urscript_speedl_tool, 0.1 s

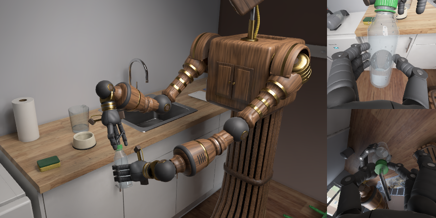R -184 576 1043, 22 89 -41, 10 40 91, 23, tips 0 -22 144, 23 78 145, 0 19 145, -23 78 145. L -153 666 999, -71 39 58, 68 17 72, 49, tips 0 34 144, 23 -33 146, 0 -33 146, -23 -32 147. Camera 1697, 1 37 93, 100 -2 0

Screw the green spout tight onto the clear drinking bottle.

speedl(in_tool([0.000, 0.000, 0.000, 0.00, 0.00, 0.00]), a=5) # right
rq_move(235) # right
set_thumb([0.000, -0.085, 0.025]) # right
set_index([0.000, 0.000, 0.000]) # right
set_middle([0.000, 0.125, 0.050]) # right
set_ring([0.000, 0.000, 0.000]) # right
speedl(in_tool([0.001, -0.004, 0.001, 0.00, 0.00, 0.00]), a=5) # left
rq_move(187) # left
set_thumb([0.000, 0.000, 0.000]) # left
set_index([0.000, 0.000, 0.000]) # left
set_middle([0.000, 0.000, 0.000]) # left
set_ring([0.000, 0.000, 0.000]) # left
